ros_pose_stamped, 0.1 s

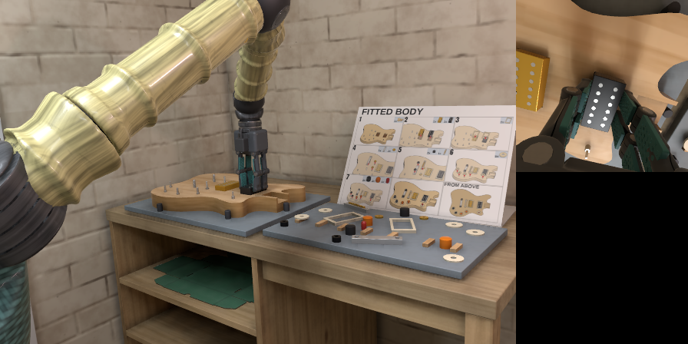R 854 -116 964, 0 1 -100, -18 -98 -1, 38. Camera -277 -815 1257, 84 51 -20, 50 -86 -6
pose: {position: {x: 0.8540, y: -0.1161, z: 0.9636}, orientation: {x: -0.996, y: 0.089, z: 0.002, w: 0.004}}
gripper: {position: 0.0380}

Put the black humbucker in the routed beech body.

pose: {position: {x: 0.8533, y: -0.1160, z: 0.9593}, orientation: {x: -0.996, y: 0.089, z: 0.002, w: 0.004}}
gripper: {position: 0.0281}
